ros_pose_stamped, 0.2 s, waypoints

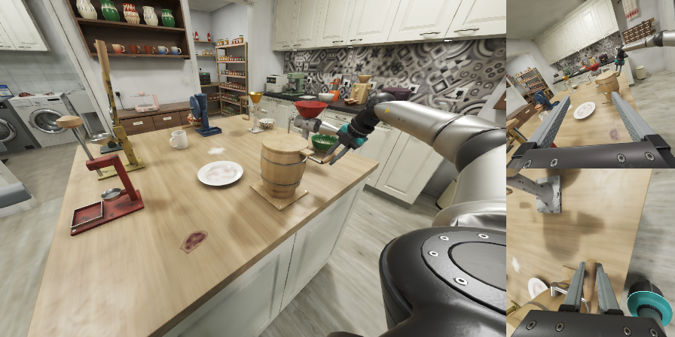R 349 -624 1037, 42 1 -91, -91 0 -42, 19. L 364 67 1252, 28 -96 -7, -92 -25 -31, 80. Camera 82 -55 1345, 67 -52 -53, -61 -79 0
right_pose: {position: {x: 0.3488, y: -0.6241, z: 1.0372}, orientation: {x: -0.691, y: 0.690, z: -0.151, w: 0.154}}
right_gripper: {position: 0.0191}
left_pose: {position: {x: 0.3641, y: 0.0672, z: 1.2516}, orientation: {x: 0.510, y: -0.524, z: 0.604, w: 0.316}}
left_gripper: {position: 0.0800}

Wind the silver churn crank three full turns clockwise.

right_pose: {position: {x: 0.3683, y: -0.6255, z: 1.0911}, orientation: {x: -0.686, y: 0.684, z: -0.175, w: 0.177}}
right_gripper: {position: 0.0142}
left_pose: {position: {x: 0.3632, y: 0.0678, z: 1.2519}, orientation: {x: 0.510, y: -0.524, z: 0.605, w: 0.316}}
